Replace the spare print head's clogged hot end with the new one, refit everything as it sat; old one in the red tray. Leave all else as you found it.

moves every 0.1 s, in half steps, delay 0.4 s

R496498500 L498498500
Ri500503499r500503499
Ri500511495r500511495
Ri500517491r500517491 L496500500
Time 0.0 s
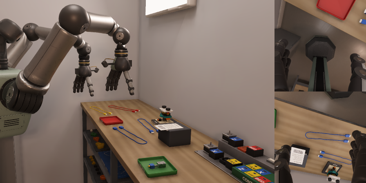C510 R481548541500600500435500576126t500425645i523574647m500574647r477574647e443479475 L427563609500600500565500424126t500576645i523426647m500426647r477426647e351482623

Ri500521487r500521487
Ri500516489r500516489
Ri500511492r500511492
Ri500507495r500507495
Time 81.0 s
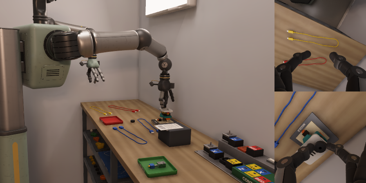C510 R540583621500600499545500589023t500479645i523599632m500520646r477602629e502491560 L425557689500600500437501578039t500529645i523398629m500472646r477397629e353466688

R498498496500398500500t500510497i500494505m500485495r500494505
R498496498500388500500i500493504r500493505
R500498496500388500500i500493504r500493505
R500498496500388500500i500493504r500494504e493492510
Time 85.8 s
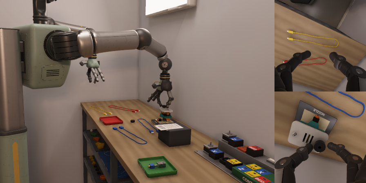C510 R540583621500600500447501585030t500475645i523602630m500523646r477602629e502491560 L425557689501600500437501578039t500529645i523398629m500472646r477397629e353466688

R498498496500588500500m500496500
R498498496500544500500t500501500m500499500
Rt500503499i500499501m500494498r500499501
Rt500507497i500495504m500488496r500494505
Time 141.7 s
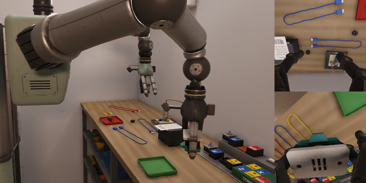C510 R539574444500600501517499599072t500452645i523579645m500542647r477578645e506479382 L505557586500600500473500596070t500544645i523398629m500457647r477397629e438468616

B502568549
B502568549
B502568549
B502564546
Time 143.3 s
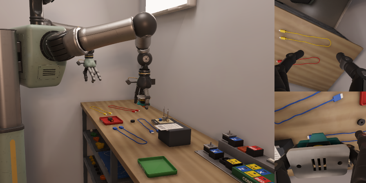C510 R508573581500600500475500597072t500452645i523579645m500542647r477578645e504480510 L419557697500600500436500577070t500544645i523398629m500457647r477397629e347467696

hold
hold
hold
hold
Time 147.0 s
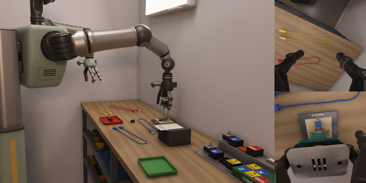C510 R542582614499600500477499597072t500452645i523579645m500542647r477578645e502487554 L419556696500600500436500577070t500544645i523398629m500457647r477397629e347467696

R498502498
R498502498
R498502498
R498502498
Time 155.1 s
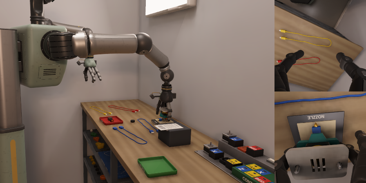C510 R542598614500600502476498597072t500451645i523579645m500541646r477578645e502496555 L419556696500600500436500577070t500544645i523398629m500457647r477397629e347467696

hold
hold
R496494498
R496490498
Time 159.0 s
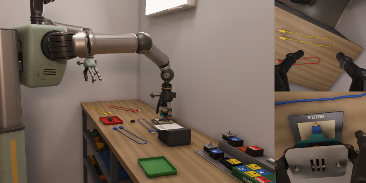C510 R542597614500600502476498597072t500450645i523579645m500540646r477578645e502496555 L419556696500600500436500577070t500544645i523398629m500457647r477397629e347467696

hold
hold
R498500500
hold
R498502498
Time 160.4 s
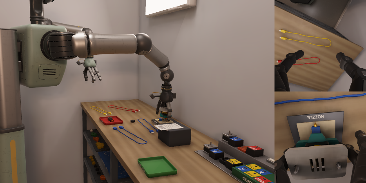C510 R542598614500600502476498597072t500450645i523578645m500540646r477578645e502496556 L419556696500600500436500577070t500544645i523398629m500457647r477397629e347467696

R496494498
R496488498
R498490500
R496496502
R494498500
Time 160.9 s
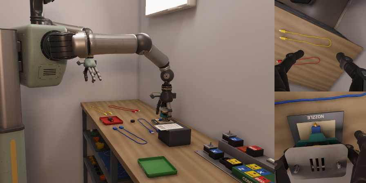C510 R542598614500600502476498597072t500450645i523577645m500540646r477578645e502496555 L419556696500600500436500577070t500544645i523398629m500457647r477397629e347467696

R494498498
R496498496
R498500496
R500500498
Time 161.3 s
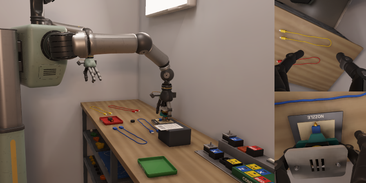C510 R542597614500600502476498597072t500450645i523577645m500540646r477578645e502496555 L419556696500600500436500577070t500544645i523398629m500457647r477397629e347467696

R500500500
hold
R496498498
hold
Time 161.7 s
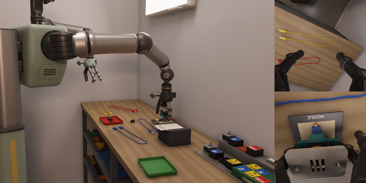C510 R542597614500600502476498597072t500450645i523577645m500540646r477578645e502496555 L419556696500600500436500577070t500544645i523398629m500457647r477397629e347467696

hold
hold
R496498498500498500500
R496500498
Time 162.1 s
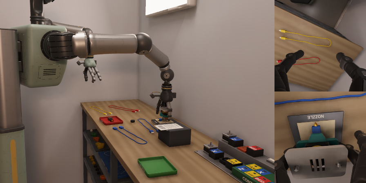C510 R542597614500600502476498597072t500450645i523577645m500540646r477578645e502496555 L419556696500600500436500577070t500544645i523398629m500457647r477397629e347467696

R496502498
R496504498
R496506500
R496506500
R498498498
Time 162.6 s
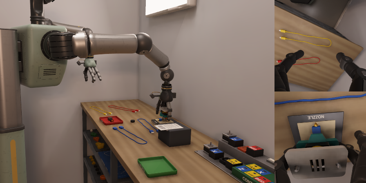C510 R542597614500600502475498597072t500450645i523577645m500540646r477578645e502496555 L419556696500600500436500577070t500544645i523398629m500457647r477397629e347467696

hold
R496498498
R496498498
hold
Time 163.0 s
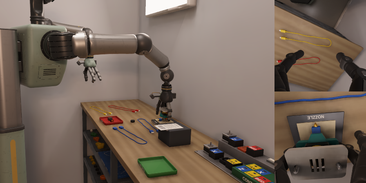C510 R542598614500600502475498597072t500450645i523577645m500540646r477578645e502496556 L419556696500600500436500577070t500544645i523398629m500457647r477397629e347467696

hold
R496494498
R496488498
R496490500
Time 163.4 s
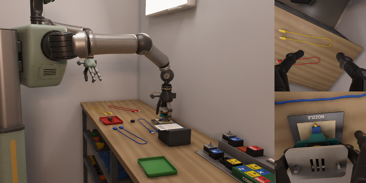C510 R542598614500600502475498597072t500450645i523577645m500540646r477578645e502496555 L419556696500600500436500577070t500544645i523398629m500457647r477397629e347467696

R496494502
R494498500
R494498498
R496498496500500500500
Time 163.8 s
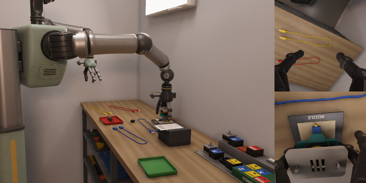C510 R542597614500600502475498597072t500450645i523577645m500540646r477578645e502496555 L419556696500600500436500577070t500544645i523398629m500457647r477397629e347467696

R498498496
R498500498
R498500500
hold
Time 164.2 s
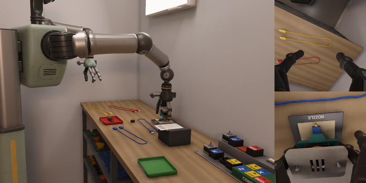C510 R542597614500600502475498597072t500450645i523577645m500540646r477578645e502496555 L419556696500600500436500577070t500544645i523398629m500457647r477397629e347467696

R496498498
hold
hold
hold
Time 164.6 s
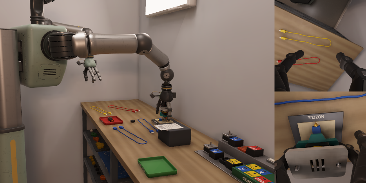C510 R542597614500600502475498597072t500450645i523577645m500540646r477578645e502496556 L419556696500600500436500577070t500544645i523398629m500457647r477397629e347467696

R496500498
hold
R496502498
R496504500
R496506500
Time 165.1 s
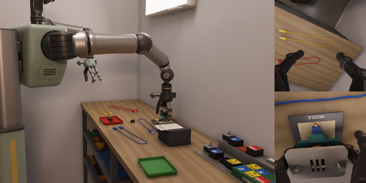C510 R542597614500600502475498597072t500450645i523577645m500540646r477578645e502496555 L419556696500600500436500577070t500544645i523398629m500457647r477397629e347467696

R496506498500498500500
R498498498500500500500
R496498498500500500500
hold
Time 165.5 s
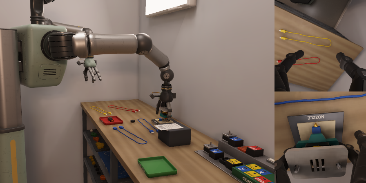C510 R542598614500600502475498597072t500450645i523577645m500540646r477578645e502497556 L419556696500600500436500577070t500544645i523398629m500457647r477397629e347467696

hold
hold
hold
R496498498
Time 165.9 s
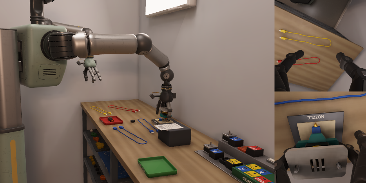C510 R542598614500600502475498597072t500450645i523577645m500540646r477578645e502497555 L419556696500600500436500577070t500544645i523398629m500457647r477397629e347467696

R496494498
R496490500
hold
R496494502
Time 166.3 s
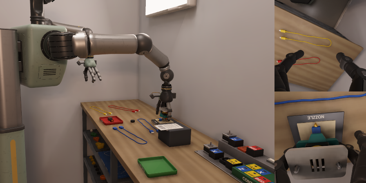C510 R542598614500600502475498597072t500450645i523577645m500540646r477578645e502496555 L419556696500600500436500577070t500544645i523398629m500457647r477397629e347467696

R494496500
R494498498
R496498496
R498498496
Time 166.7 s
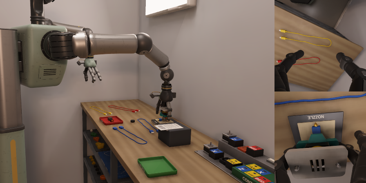C510 R542597614500600502475498597072t500450645i523577645m500540646r477578645e502496555 L419556696500600500436500577070t500544645i523398629m500457647r477397629e347467696

R498498498
R498500500
hold
hold
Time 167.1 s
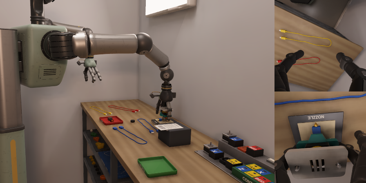C510 R542597614500600502475498597072t500450645i523577645m500540646r477578645e502496555 L419556696500600500436500577070t500544645i523398629m500457647r477397629e347467696

R496498498
hold
hold
hold
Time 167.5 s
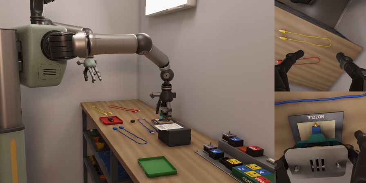C510 R542597614500600502475498597072t500450645i523577645m500540646r477578645e502496555 L419556696500600500436500577070t500544645i523398629m500457647r477397629e347467696

R496498500
R496500500500498500500
R496502500
R496504500
R496506500
R496506500
R498498498
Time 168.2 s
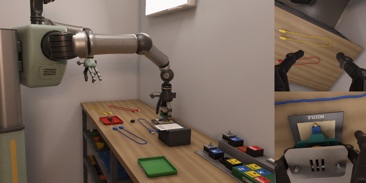C510 R542597614500600502475498597072t500450645i523577645m500540646r477578645e502496555 L419556696500600500436500577070t500544645i523398629m500457647r477397629e347467696

hold
R496498500
R496498500
hold
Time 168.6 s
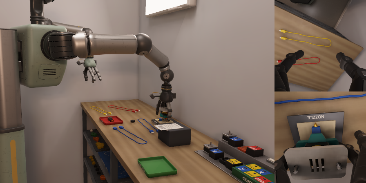C510 R542598614500600502475498597072t500450645i523577645m500540646r477578645e502497556 L419556696500600500436500577070t500544645i523398629m500457647r477397629e347467696

hold
R496492500
R496488500
R496490502
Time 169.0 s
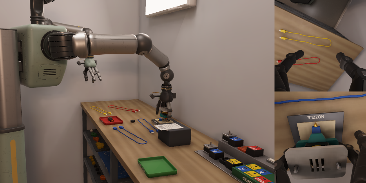C510 R542598614500600502475498597072t500450645i523577645m500540646r477578645e502497556 L419556696500600500436500577070t500544645i523398629m500457647r477397629e347467696

hold
R494496502
R494496500
R496498498
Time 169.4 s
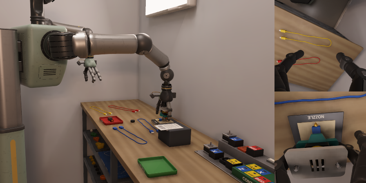C510 R542597614500600502475498597072t500450645i523577645m500540646r477578645e502496556 L419556696500600500436500577070t500544645i523398629m500457647r477397629e347467696

R498498498
hold
R498498500
hold
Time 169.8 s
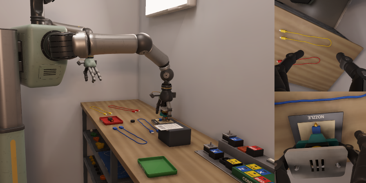C510 R542597614500600502475498597072t500450645i523577645m500540646r477578645e502496555 L419556696500600500436500577070t500544645i523398629m500457647r477397629e347467696

R496500500
hold
hold
hold
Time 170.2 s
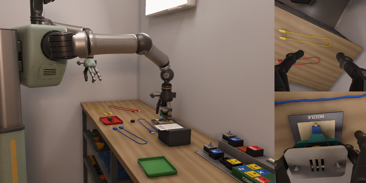C510 R542597614500600502474498597072t500450645i523577645m500540646r477578645e502496556 L419556696500600500436500577070t500544645i523398629m500457647r477397629e347467696

R496500500
R496502500t500510500m500488499
Rt500503500m500496500
Rt500499500m500501500
hold
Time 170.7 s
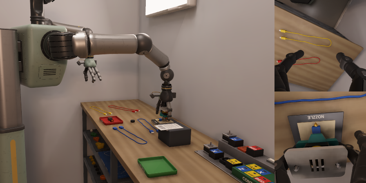C510 R542597614500600502475498597072t500450645i523577645m500540646r477578645e502496556 L419556696500600500436500577070t500544645i523398629m500457647r477397629e347467696

Rm500501500
Rt500500501m500501500
Rt500498501i500502499m500504500r500502499
Rt500496501m500505500
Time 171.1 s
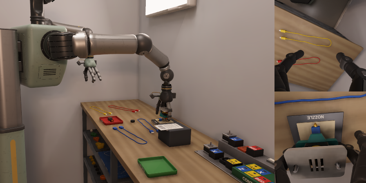C510 R541598614500600502474498597076t500447645i523577645m500541646r477578645e502497556 L419556696500600500436500577070t500544645i523398629m500457647r477397629e347467696

hold
Rt500497500i500505498m500503500r500505498
Rt500497499i500514492m500506500r500512494
R498498494t500497499i500516490m500508500r500514492
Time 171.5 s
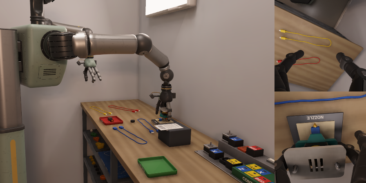C510 R541598615500600502474498597081t500445645i523579645m500544646r477579644e502497556 L419556696500600500436500577070t500544645i523398629m500457647r477397629e347467696

Ri500515490m500507500r500513491
R500498494i500511492r500512491
R498498494t500501500r500509493
R492498493500500498500i500504496
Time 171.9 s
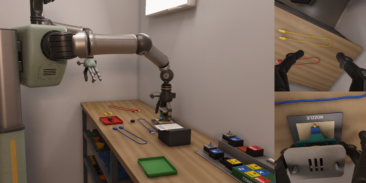C510 R541598614500600502474498597090t500442645i523590638m500550646r477589639e502497556 L419556696500600500436500577070t500544645i523398629m500457647r477397629e347467696

R484498493500502496500t500503500i500503498
R475500490501502492500
R467500488501500490500t500503500m500498500r500501499
R459502487503500488500t500506500m500494500
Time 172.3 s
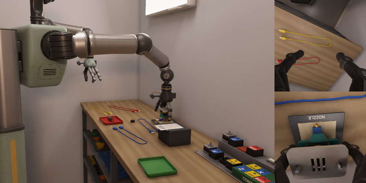C510 R541597614500600502474498597095t500441645i523600631m500554646r477601630e503496554 L419556696500600500436500577070t500544645i523398629m500457647r477397629e347467696

R457502487503502488500t500509500m500491500
R459502489503502488500t500511500m500489500
R463502489503500490500t500509500m500489500
R470504492501500492500t500507500m500489500
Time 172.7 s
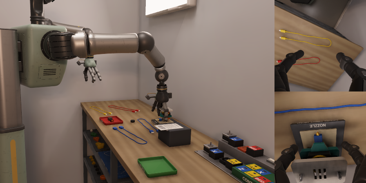C510 R535598612507600503475499597090t500444645i523603629m500552646r477602629e505495547 L419556696500600500436500577070t500544645i523398629m500457647r477397629e347467696

R480502495500500494500t500506500m500488500
R490502495t500507500m500488500
Rt500508500m500488500
Rt500509500m500495500
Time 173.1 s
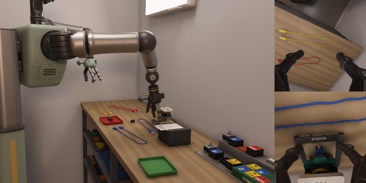C510 R527599610515599504476500597067t500454645i523603629m500539646r477602629e506495542 L419556696500600500436500577070t500544645i523398629m500457647r477397629e347467696

Rt500511500m500495500
Rt500512500
Rt500502500m500498500
Rt500503499i500499501m500492498r500498502
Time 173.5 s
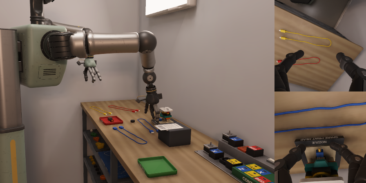C510 R526599610516599504476500597046t500462645i523603629m500526646r477602629e506495541 L419556696500600500436500577070t500544645i523398629m500457647r477397629e347467696

Rt500502500i500500499m500499500r500501500
Rt500505500
Rt500505500
Rt500501500i500502498m500499500
